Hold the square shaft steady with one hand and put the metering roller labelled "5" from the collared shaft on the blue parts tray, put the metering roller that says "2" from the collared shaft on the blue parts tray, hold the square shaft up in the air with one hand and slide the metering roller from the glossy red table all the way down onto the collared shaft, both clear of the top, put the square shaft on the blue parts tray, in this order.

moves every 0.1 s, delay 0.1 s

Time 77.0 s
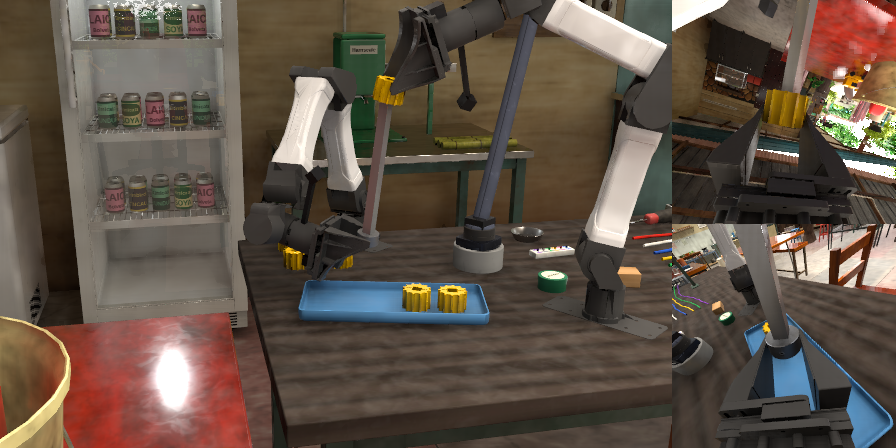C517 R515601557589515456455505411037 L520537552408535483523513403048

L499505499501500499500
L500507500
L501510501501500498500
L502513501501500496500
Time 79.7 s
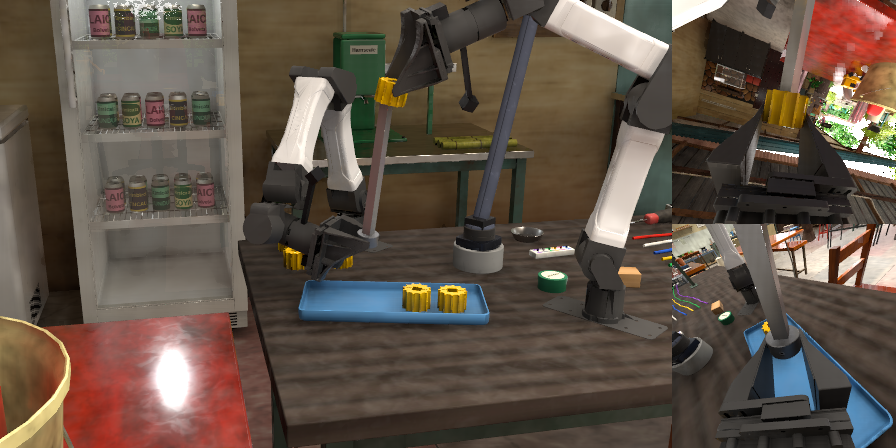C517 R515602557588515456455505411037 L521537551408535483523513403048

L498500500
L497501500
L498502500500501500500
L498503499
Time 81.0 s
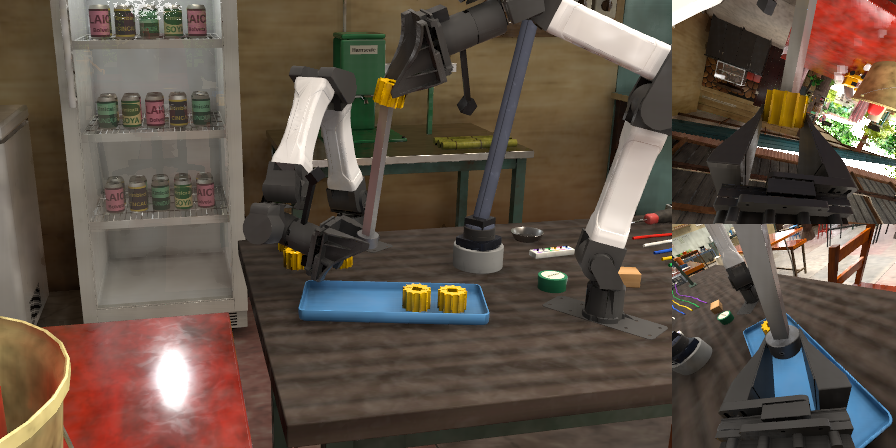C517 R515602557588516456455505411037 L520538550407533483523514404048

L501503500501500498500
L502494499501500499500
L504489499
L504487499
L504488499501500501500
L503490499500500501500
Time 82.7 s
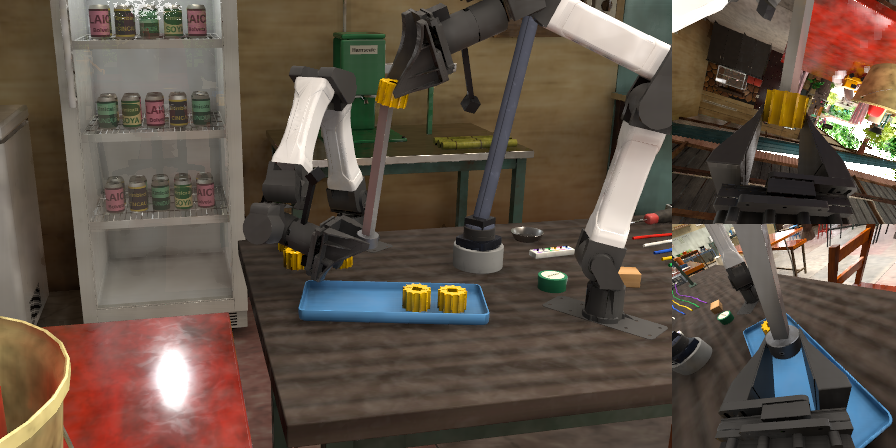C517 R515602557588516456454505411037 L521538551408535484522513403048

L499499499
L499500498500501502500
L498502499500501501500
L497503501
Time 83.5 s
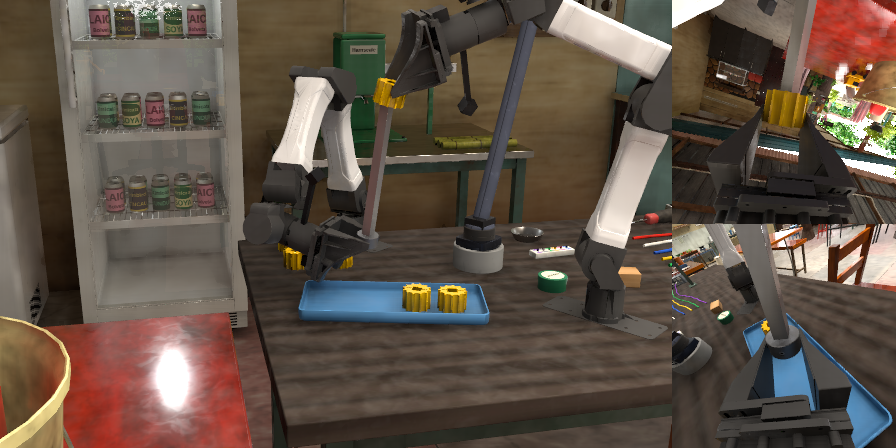C517 R514602557588516456454506411037 L520538550407533484522514403048

L500511500
L502513500501500496500
L503514501
L504511501501501496500
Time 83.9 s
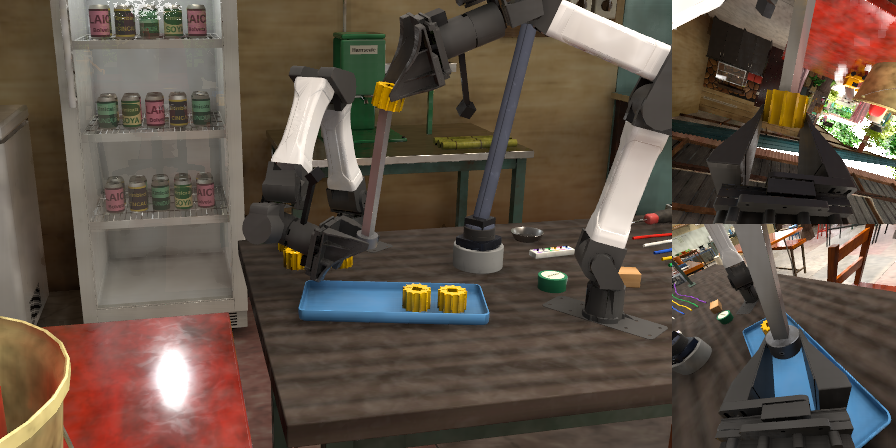C517 R514602557588516456454505411037 L520539550407533484522514403048

L504512501
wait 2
L503509500502500495507
L502507501
L503509502501500496500
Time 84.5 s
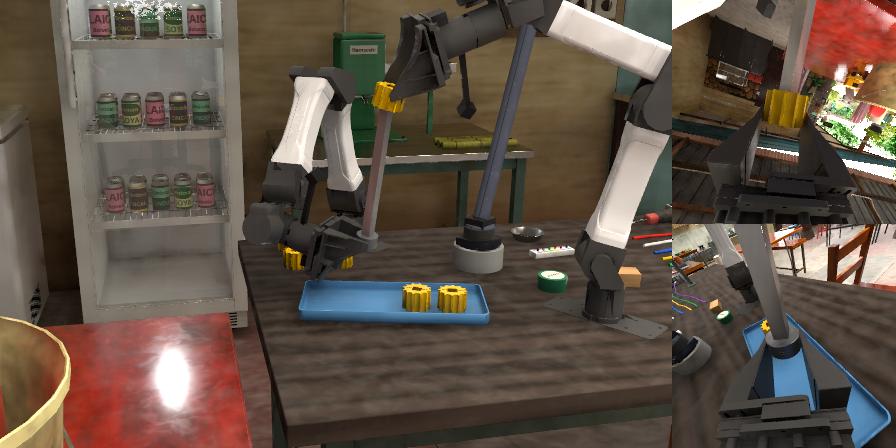C517 R514602557588516456454505411037 L520539550407534484522515403048

L503512503500500498500
L502512501499499500500
L501511501498499502500
L500512500499500498500
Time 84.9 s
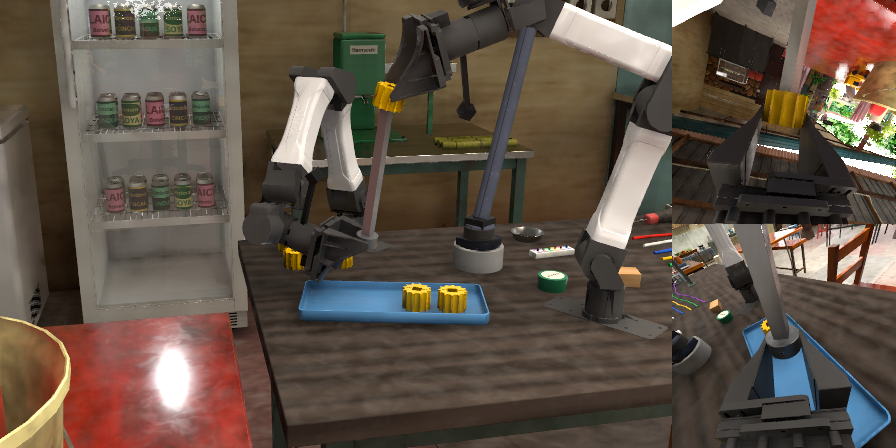C517 R514602557588516456454505411037 L520539551406531484521515403048

L500512500501500493500
L500512500502501491500
L501512501502501491500
L501512501
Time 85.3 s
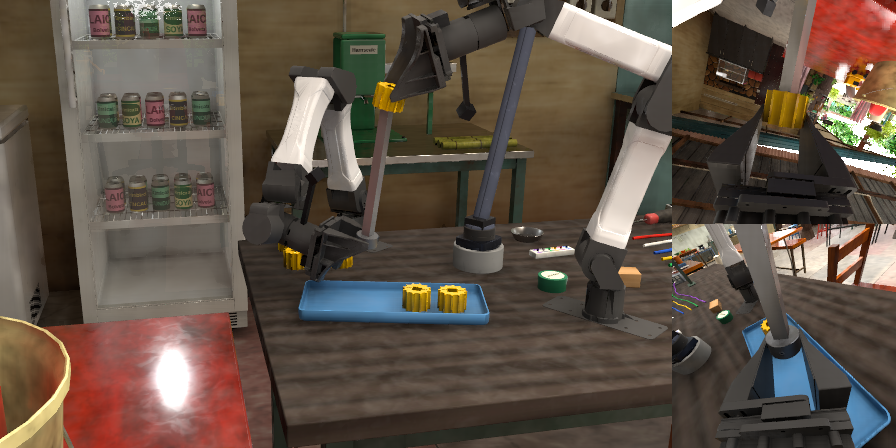C517 R515602557588516456454505411037 L520540550407533484521515403048

hold
hold
L500504500502500496500
L498499500
L498501501502501496500
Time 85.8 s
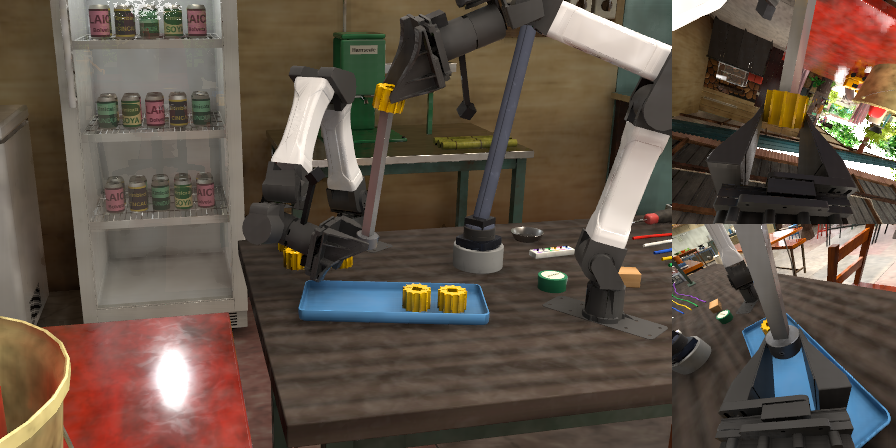C517 R515602557588517456454505411037 L520540550407534484522515403048

L498503502502501496500
L498507503
L497510505502500501500
L497513504501500502500
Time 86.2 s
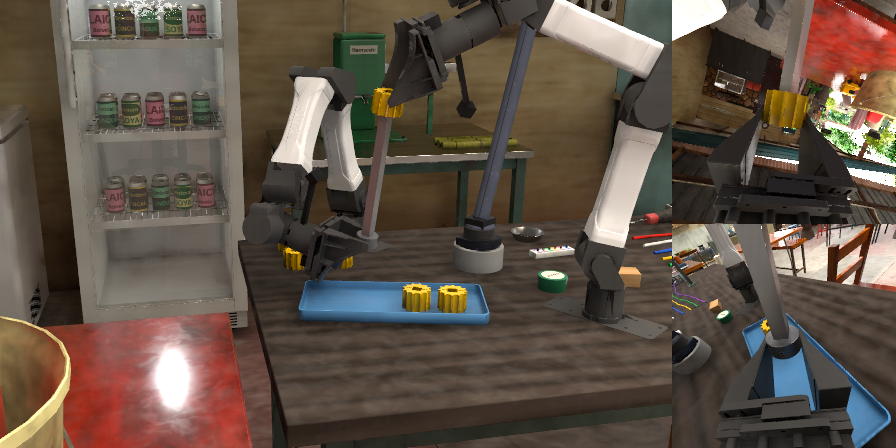C517 R514602557588516456454505411037 L519542551409540485522514403048

L497512503
L497511503
hold
hold
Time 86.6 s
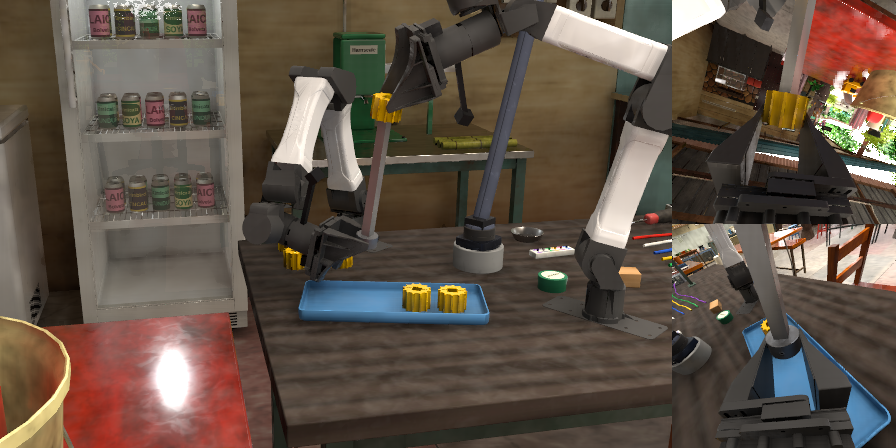C517 R514602557588516456454505411037 L518544551408536485521515403048

L496516505501501496500
L495521507502502495500
L495525508502502494500
L496524508
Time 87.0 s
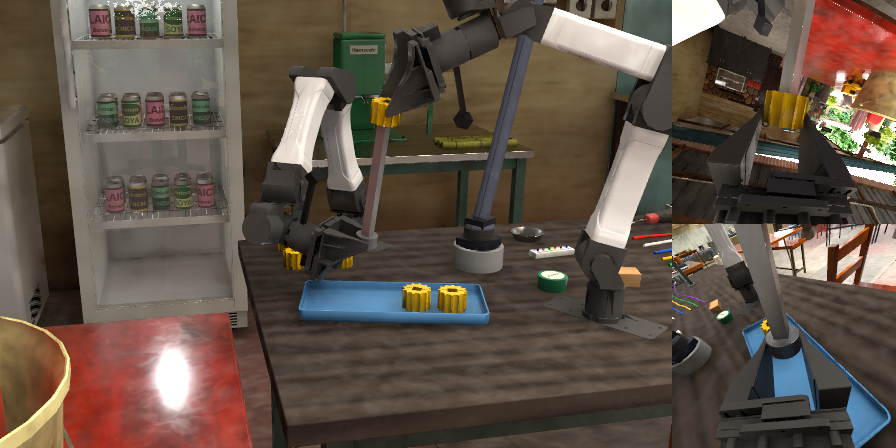C517 R514602557588516456454505411037 L518547552409539486521514403048

L495532508502501497500
L494541507502500498500
L494545508
L495546509501500500500
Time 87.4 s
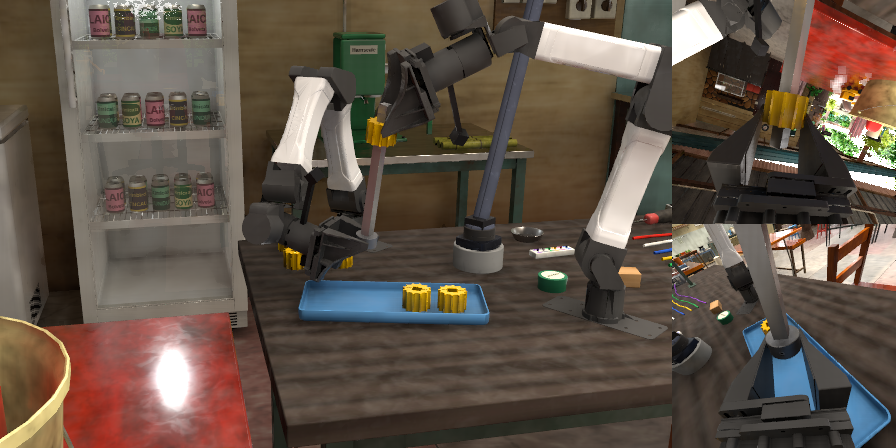C517 R514602557588516456454506411037 L516556552409540486521514403048

L495546509501500501500
L495547509
L495548508
L495547508501500500500
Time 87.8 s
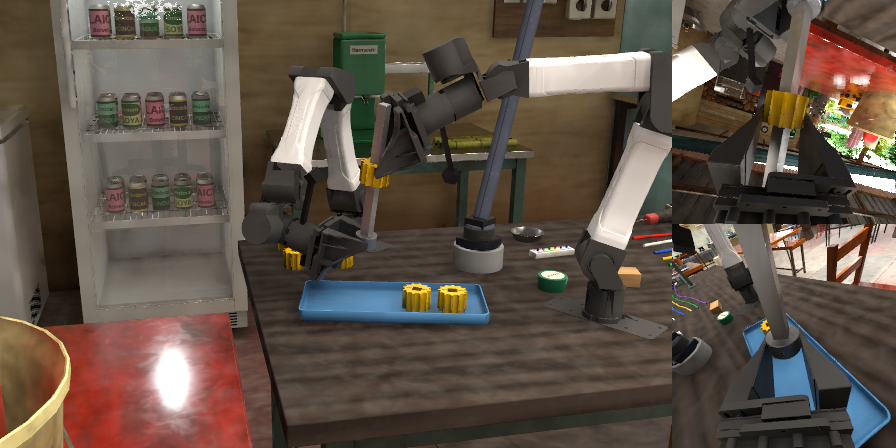C517 R514602557588516456454506411037 L514573555409540486521515403048

L496542507
L497535506500500500500
L498528504
L498524504
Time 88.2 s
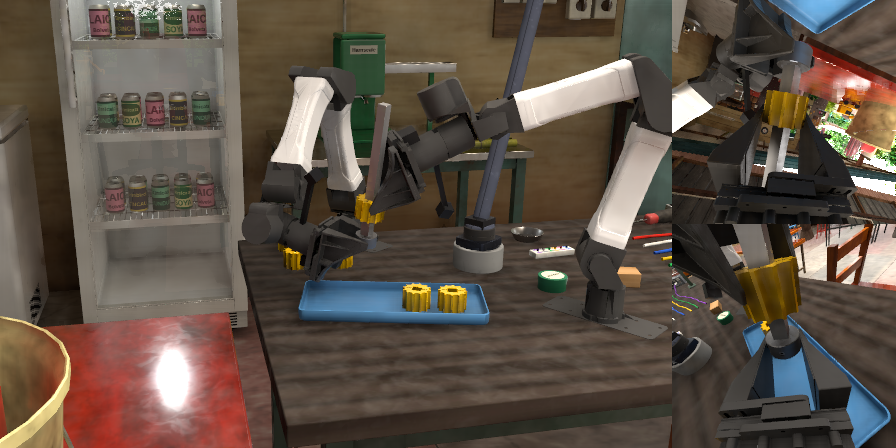C517 R514602557588516456454506411037 L513588557409539486521515403048

L499521503
L499518502
L499515502
L499513501500499499513
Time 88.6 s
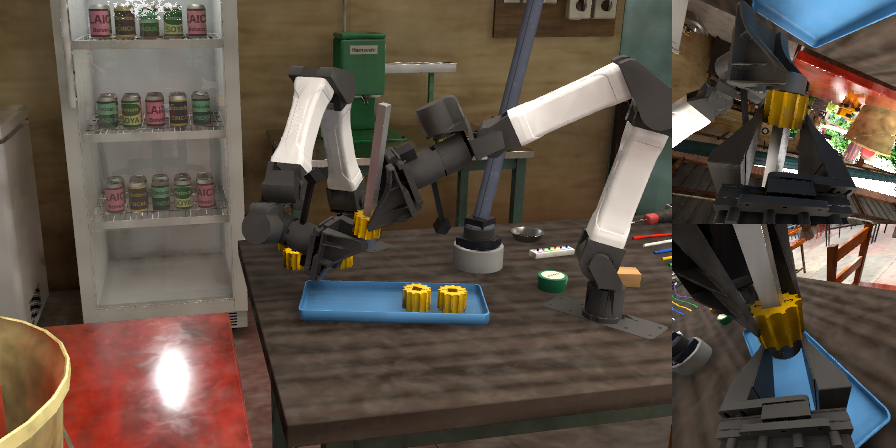C517 R514602557588516456454506411037 L512594558409539487521515403048

hold
hold
hold
hold
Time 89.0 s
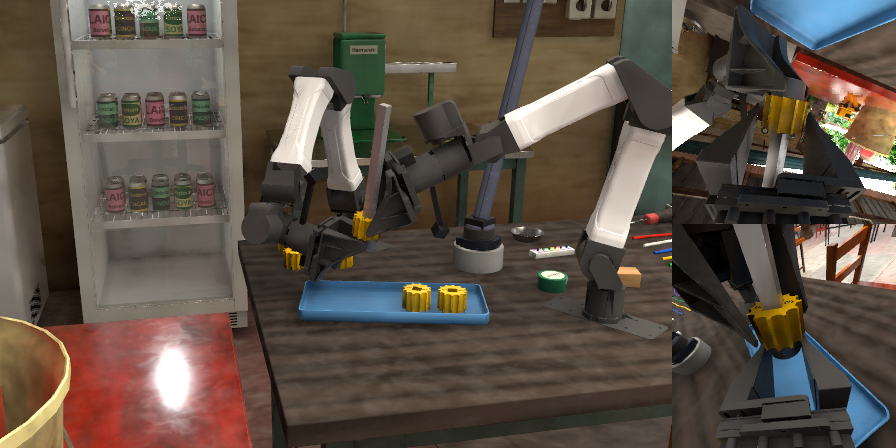C517 R514602557588517455454506411037 L511596558409539486521515403061

hold
L508503503500502499500
L514497504499505498500
L517483500498507500500
L516470496498508503500
L513464494498512503500
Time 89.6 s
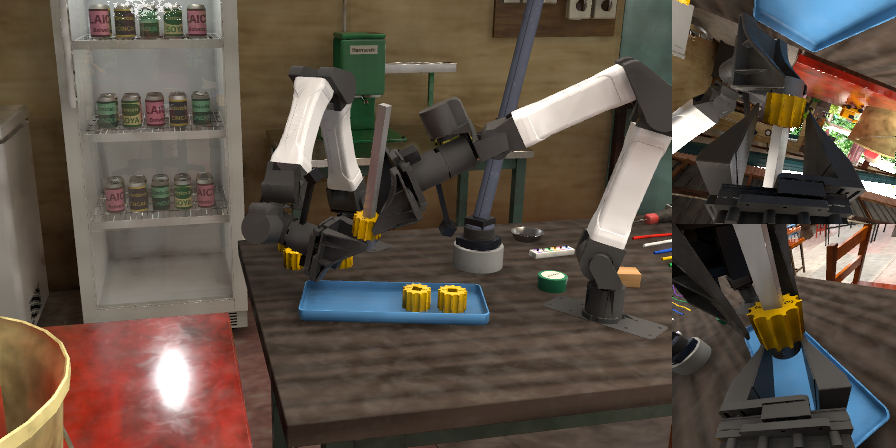C517 R514602557588517455454506411037 L515594558409539490517513402061

L509464493497515502500
L504465493496518501500
L502467494496520501500
L502467493496520501500
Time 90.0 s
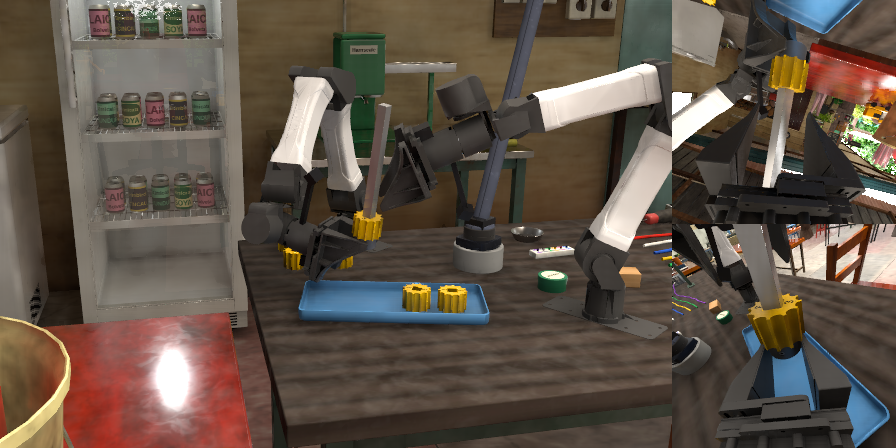C517 R514602557588517455454506411037 L518583556408538506498510401061

L502468493496520501500
L503468492496520499500
L504469492495519498500
L506469492495518496500
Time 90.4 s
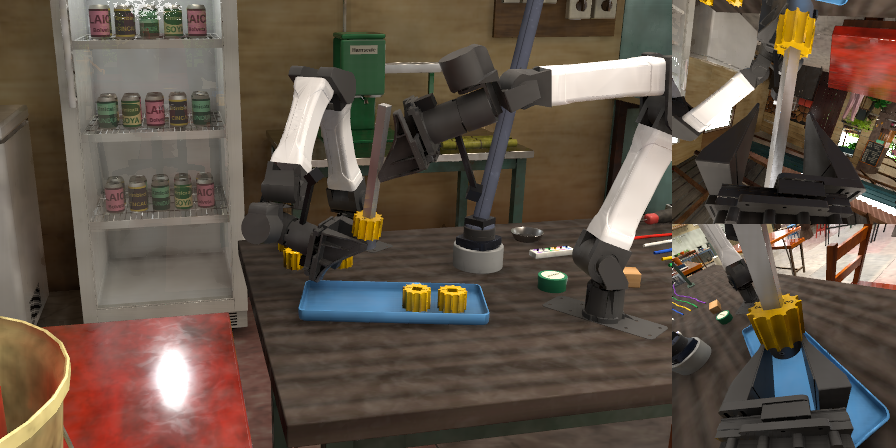C517 R514602557588517455454506411037 L519569553413539531468504405061

L508469492494517495500
L509470491494515495500
L509474492495513495500
L508482495497509496500
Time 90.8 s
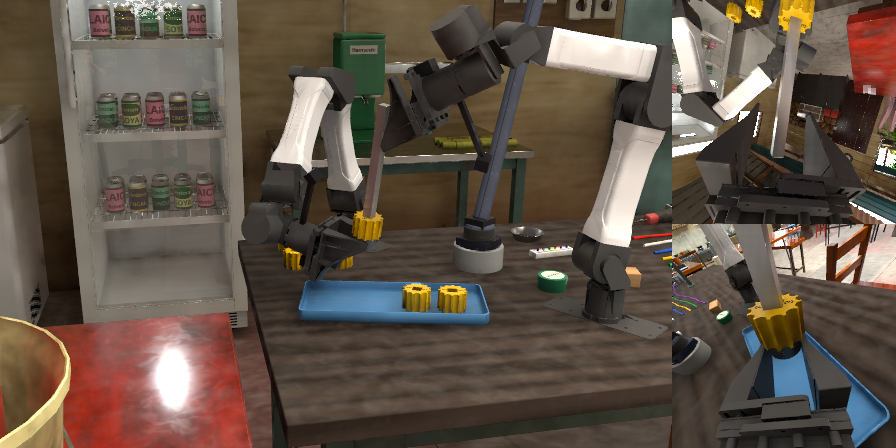C517 R514602557588517455454506411037 L522557550424546545449499414061

L505488497498506497500
hold
L500497498
L500499499
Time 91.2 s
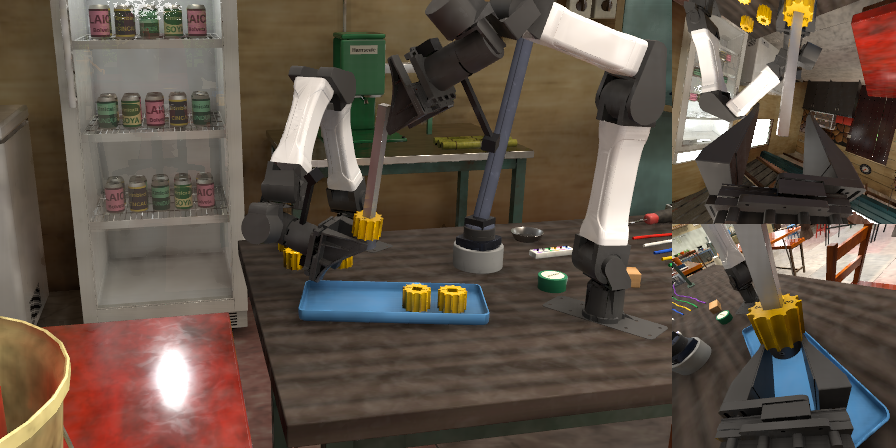C517 R514602557588517455454506411037 L524553549428550549443498418061

hold
hold
L497499504500503500500
L493500509500505499500
L488500510500506499500
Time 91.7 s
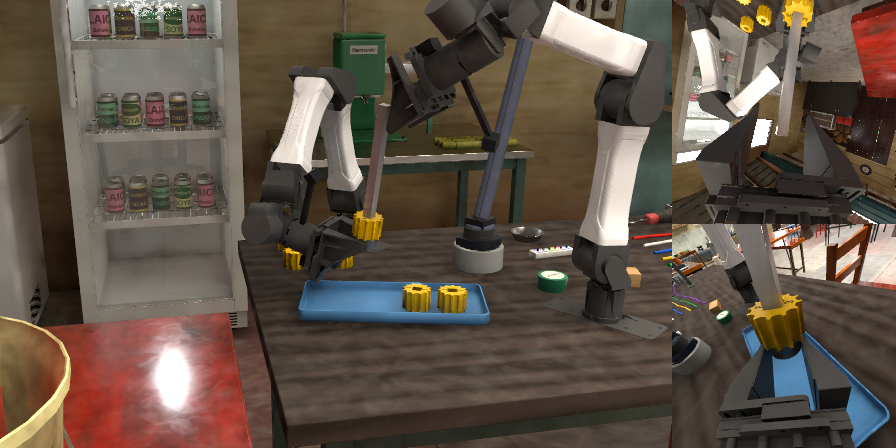C517 R514602557588517455454506411037 L524553549429550549442499418061

L485500512500506498500
L484500512499506498500
L486500511499506498500
L491501507
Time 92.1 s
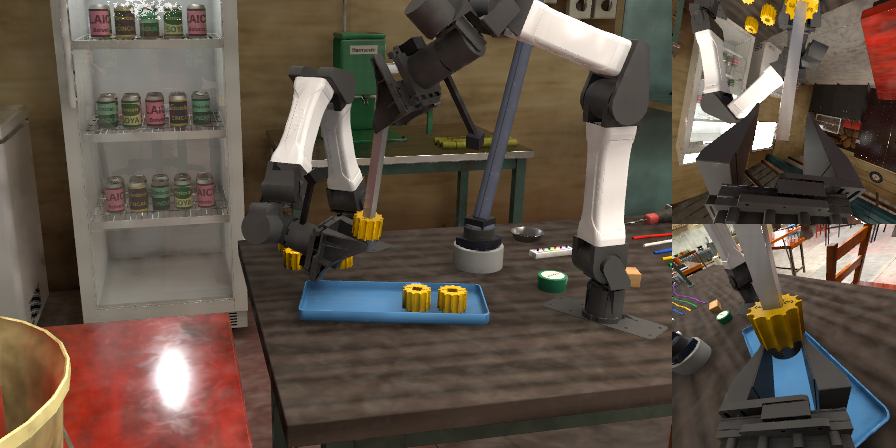C517 R514602557588517455454506411037 L518553553434552554436499423061

L495501504500502499500
hold
hold
hold
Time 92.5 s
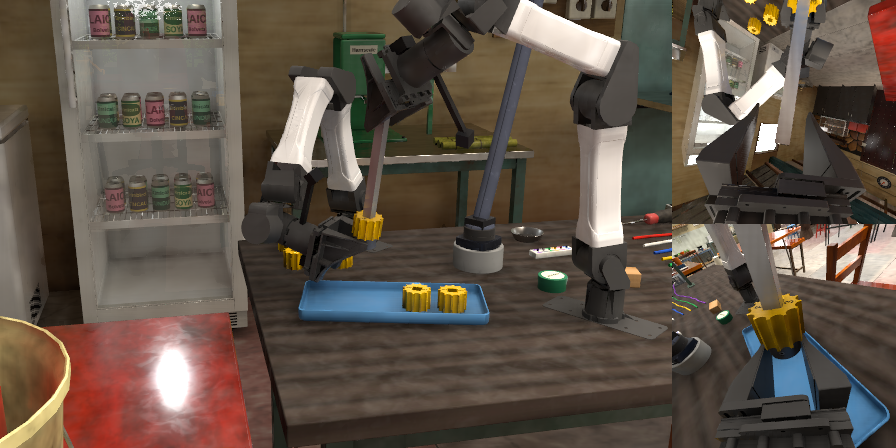C517 R514602557588517455454506411037 L516553554435552555435500424061

L499501502500501499460
L499501502500501499460
L499501502500501500460
L499501502500501500473
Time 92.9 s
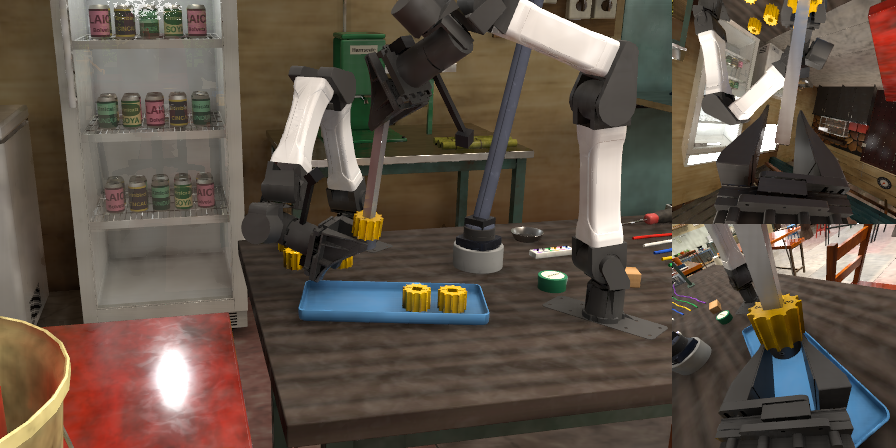C517 R514602557588517455454506411037 L516553554435553555435500424017

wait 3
L500501503
hold
hold
R499470502489498494500 L498490504500503505500
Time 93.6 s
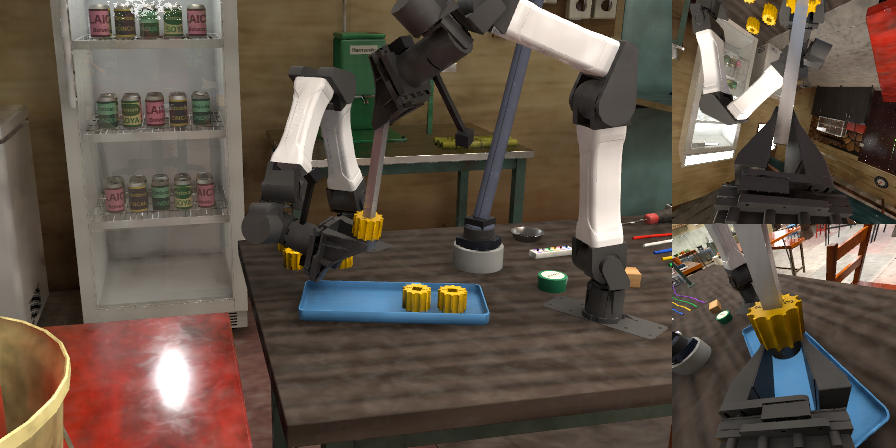C517 R514602557588517455454506411037 L516553554435553554436500423016

R499482501493499496500 L496479505500503510500
R500490500496499498500 L494471506500504514500
R501497499498499500525 L494464508499505518500
R501498499498499500500 L494463508499506519500
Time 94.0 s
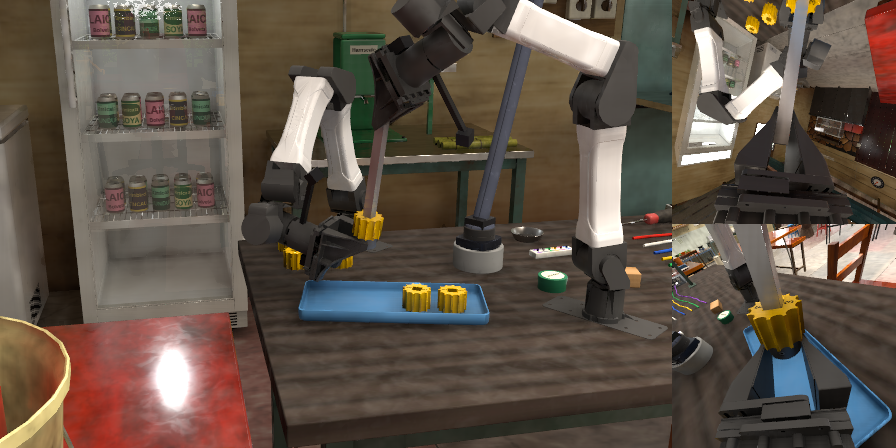C517 R514603558588518455453508412037 L516553554434552554437501422016

R501498498
hold
R501498500498499499510 L494461509
R496497503499501499500 L488460509498503518500
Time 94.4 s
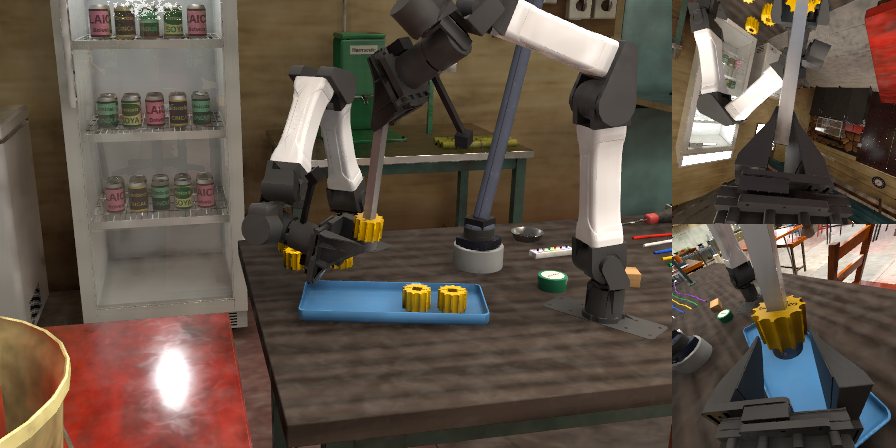C517 R514603557587518455453506412072 L516553554434552554437500422016

R490495506500504499500 L482461509498500517500
R481494511500508499500 L476463510498495515500
R472491516500511499500 L473466511499490513500
R465489518499513500500 L472468514499487512500
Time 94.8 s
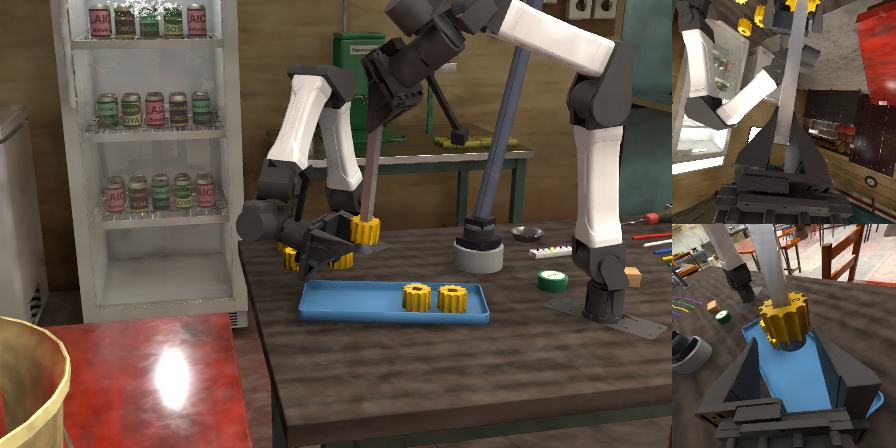C517 R509602560584518449447507415072 L512555555432557547443499418016

R465488518499514500500 L472470515500485511500
R472491517499512499500 L473477516500485511500
R481493514499508499500 L476482515501487512500
R489495509499505499500 L482478512502491516500
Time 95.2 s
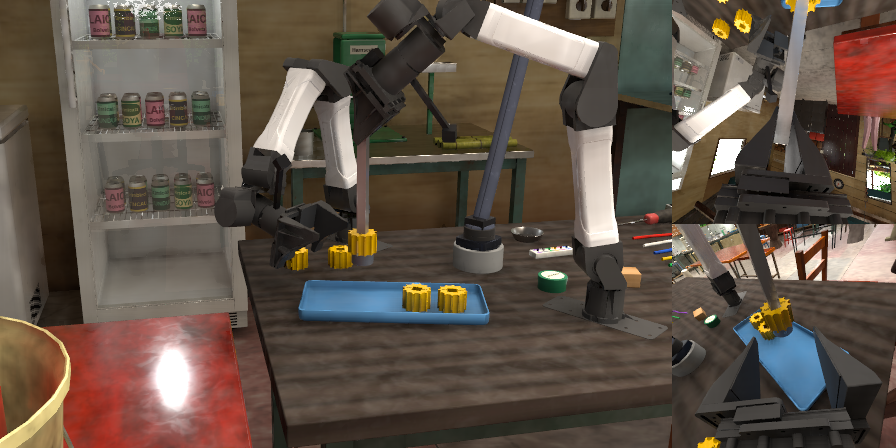C517 R496600565574518435434506425072 L508560558430565528463500407016

R495495506 L488472509502495519500
L492465506502498520500
L492460504
L491455504
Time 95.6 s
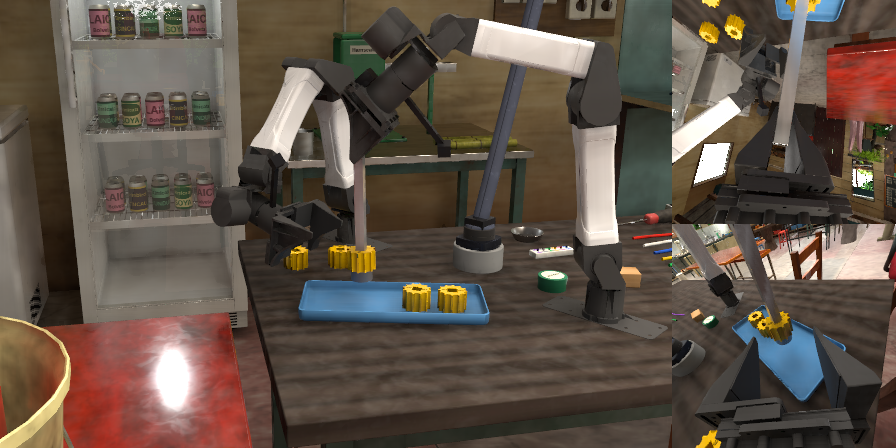C517 R494600567572518433432507427072 L507568560429567522470500405016

hold
hold
hold
L487453501501500521500
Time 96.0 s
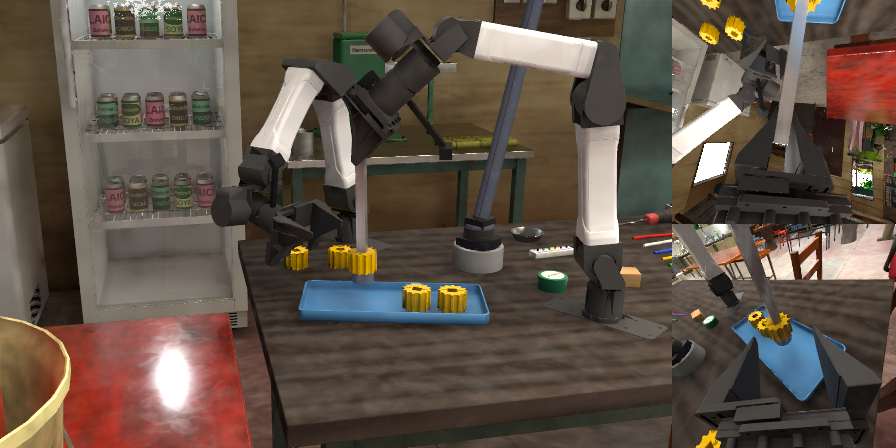C517 R494600567572518433432507427072 L507568560429566523469500405016

L486456498500500522500
L484461496499500523500
L484464494499500523500
L483466494
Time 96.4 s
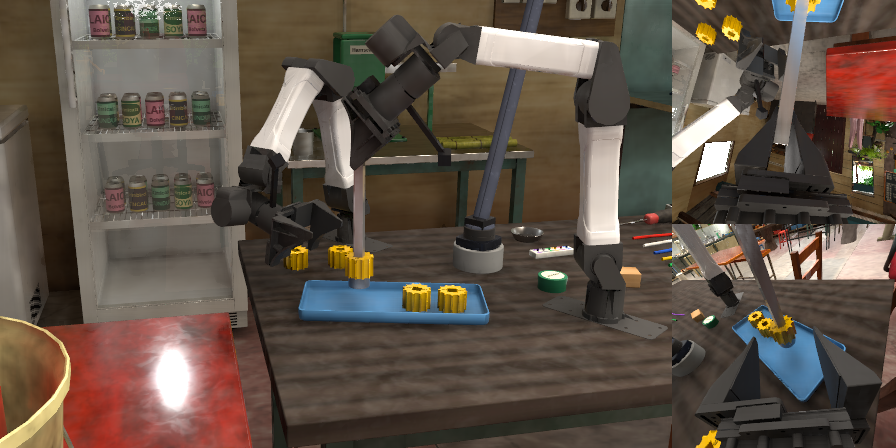C517 R494600567572518433432507427072 L506571559427565521470497405016

L484465495500499522500
L484463497500500522500
L485460498
L485455499
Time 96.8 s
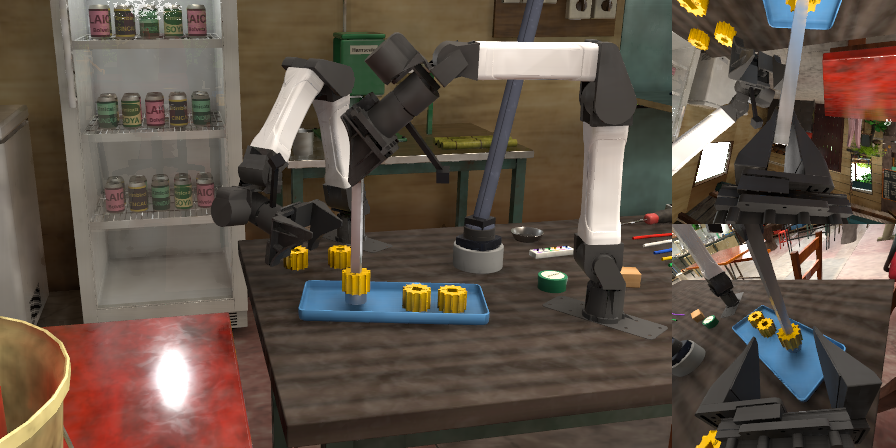C517 R494600567572518433432507427072 L506577558426564520471496404016

L485453500
L487459499500501518500
L490467499500500514500
L493474499500500511500
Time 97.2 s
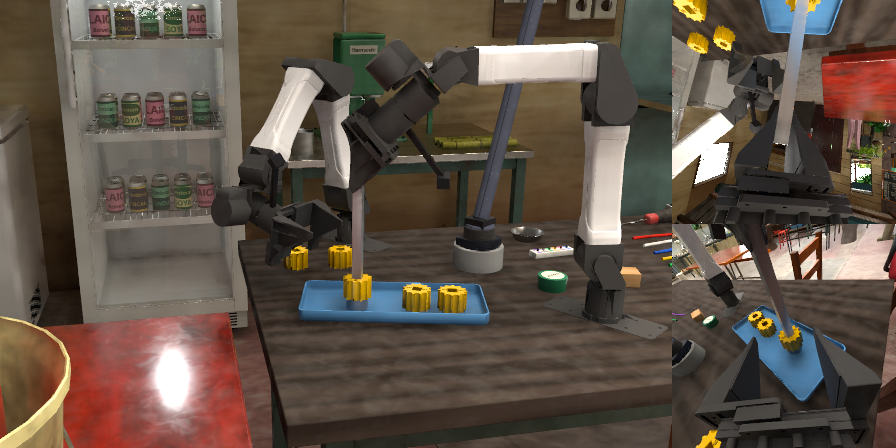C517 R494600567572518433432507427072 L506580558427565520471497404016

L496482498500500507500
L499489498500500504500
L501494498500500502500
L502495498500500501500
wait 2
L501498498500500501539
L501499499500500500540
L507498497500500499540
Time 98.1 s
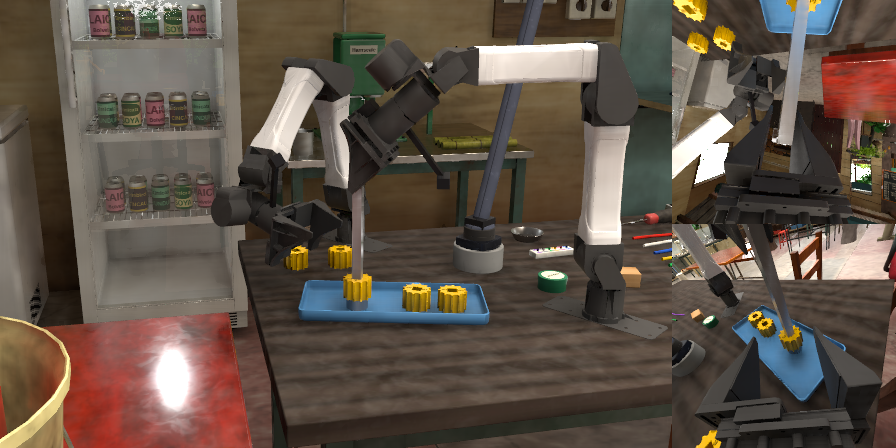C517 R494600567572518433432507427072 L506580558427565520471497404039

L516496494500501499525
L525490492500501499500
L532484492
L535482492
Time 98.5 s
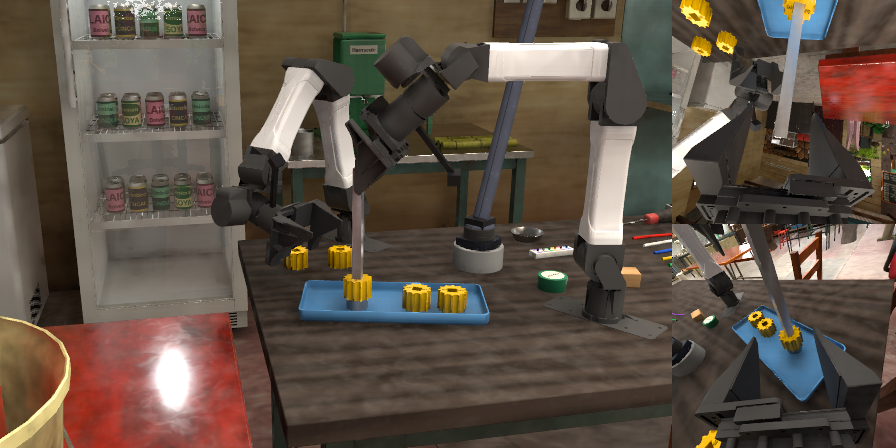C517 R494600567572518433432507427072 L512578555428566520471497404075

L534483493
L527485494500501500500
L519487496
L511490498500500501500
